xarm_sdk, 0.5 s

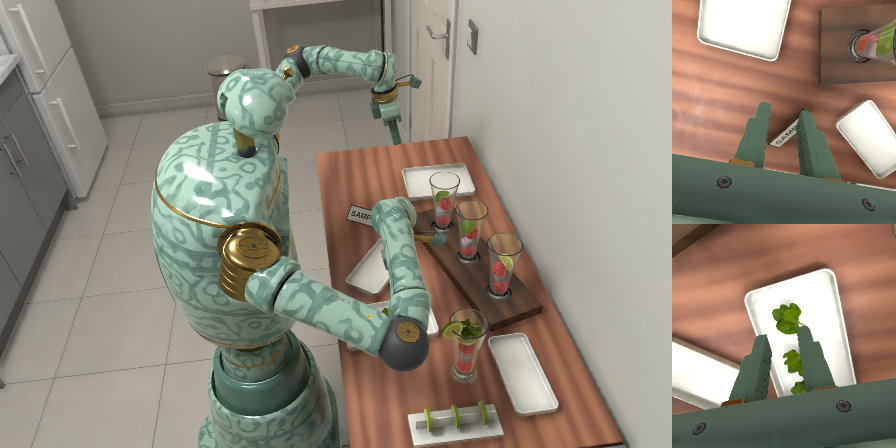R 408 -113 116, 18 2 -98, 0 -100 -2, 25. L 448 318 242, 18 0 -98, -1 -100 0, 25. Base. Camera 228 -1043 1083, 2 77 -64, 99 -9 -8
right.set_servo_cartesian([407.9, -113.5, 115.9, -179.1, -10.4, -0.3])
right.set_gripper_position(194)
left.set_servo_cartesian([447.6, 318.1, 242.5, 180.0, -10.6, -0.6])
left.set_gripper_position(190)
base.move(0.0, 0.0, 0.0)

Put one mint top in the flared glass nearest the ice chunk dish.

right.set_servo_cartesian([397.1, -114.5, 97.8, -179.1, -10.0, -0.3])
left.set_servo_cartesian([447.7, 318.4, 242.4, 180.0, -10.6, -0.6])
